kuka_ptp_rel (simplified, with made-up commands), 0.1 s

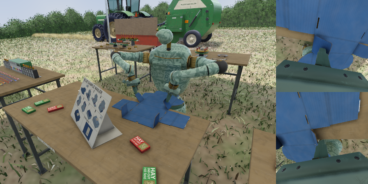R joints 122 43 -110 112 -97 74 43, 504 -132 61, 0 27 -96, 1 -96 -27, 0. L joints 121 46 -109 111 -97 77 39, 507 149 62, -2 -27 -96, 1 -96 27, 0. Torso joints 173. Base. Camera 1502 523 623, -77 -49 -42, -52 85 -4

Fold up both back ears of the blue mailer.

R: PTP_REL {A1 0.56, A2 -3.25, A3 -0.68, A4 -1.48, A5 -0.67, A6 1.91, A7 1.01}
R: GRIP(0.2)
L: PTP_REL {A1 0.92, A2 -3.53, A3 -1.09, A4 -1.30, A5 -0.90, A6 1.85, A7 1.45}
